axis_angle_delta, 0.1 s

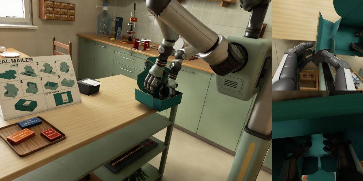R 472 -43 849, -2 36 -93, -100 6 4, 30, tips 0 -25 145, 23 23 147, 0 23 147, -23 23 147. L 436 181 986, 20 0 -98, -1 -100 0, 26, tips 0 20 145, 23 -20 147, 0 -23 147, -23 -19 146. Base. Camera -185 1118 1380, 58 -74 -35, -75 -65 12

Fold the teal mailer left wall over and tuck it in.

right position: -0.2 -0.1 -1.2; rotation: 0.00 -0.94 0.34 0.7; gripper: 3.0; thumb: 0.0 0.0 0.0; index: 0.0 0.9 0.4; middle: 0.0 0.0 0.0; ring: 0.0 0.0 0.0
left position: 2.7 3.1 0.4; rotation: -0.89 -0.34 -0.32 12.0; gripper: 4.2; thumb: 0.0 0.9 0.0; index: 0.0 -0.8 0.0; middle: 0.0 -0.7 0.0; ring: 0.0 -0.9 0.1
base: 0.0 0.0 0.0
